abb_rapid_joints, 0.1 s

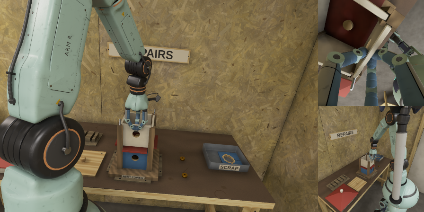R joints 24 7 127 6 37 152, 331 -144 242, 4 0 -100, -100 1 -4, 3, tips 0 -15 147, 6 4 145, -5 4 146. Torso joints 280. Base. Camera -339 -224 610, 93 -1 -37, 3 -100 9
MoveAbsJ [23.6,7.0,127.3,6.5,36.6,151.8], vmax, fine, tool0;
g_MoveTo 3.4;
Set_thumb [0.0,-15.2,146.5];
Set_index [5.9,4.3,145.1];
Set_middle [-5.0,4.4,145.7];
Set_torso [279.7];
Set_base [0.0,0.0,0.0];

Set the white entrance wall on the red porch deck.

MoveAbsJ [23.6,7.9,127.8,6.7,35.0,151.6], vmax, fine, tool0;
Set_thumb [0.0,1.5,137.9];
Set_index [-10.9,-6.5,132.3];
Set_middle [12.8,-7.6,132.6];
Set_base [0.1,0.0,0.0];
